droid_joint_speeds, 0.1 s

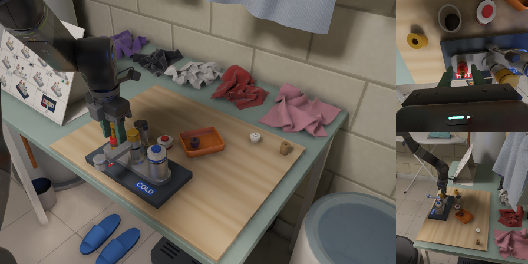R joints -44 50 85 0 45 41, 478 317 85, 0 0 -100, 6 -100 0, 44. Torso joints 484. Base. Camera 119 -284 619, 59 52 -61, 66 -75 1

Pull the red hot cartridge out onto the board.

[0.01, 0.02, -0.01, 0.00, 0.00, -0.05, 0.60, 0.000, 0.000, 0.000, 0.00]
